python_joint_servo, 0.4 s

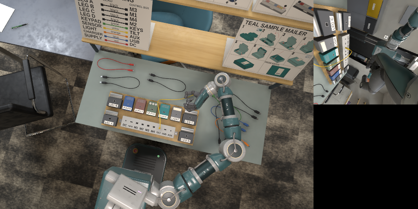R joints 93 47 -96 66 -25 112 -4, 509 -157 1129, -6 91 -42, -98 -13 -14, 12, tips 17 28 106, 17 66 108, 6 43 74, -10 40 66, -21 39 59. Torso joints 740. Base. Camera 294 -72 2155, 16 4 -99, 22 -98 -1
arm.servo_j([1.628, 0.813, -1.669, 1.156, -0.431, 1.949, -0.073])
arm.gripper.move(0.012)
arm.move_thumb(0.017, 0.028, 0.106)
arm.move_index(0.017, 0.066, 0.108)
arm.move_middle(0.006, 0.043, 0.074)
arm.move_ring(-0.010, 0.040, 0.066)
arm.move_little(-0.021, 0.039, 0.059)
torso.move(0.740)
base.move(0.000, 0.000, 0.000)

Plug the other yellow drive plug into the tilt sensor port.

arm.servo_j([1.858, 0.671, -2.078, 0.995, -0.370, 2.006, -0.205])
arm.gripper.move(0.011)
arm.move_index(0.017, 0.067, 0.108)
arm.move_middle(0.006, 0.043, 0.073)
arm.move_ring(-0.010, 0.040, 0.065)
arm.move_little(-0.022, 0.039, 0.059)
torso.move(0.738)
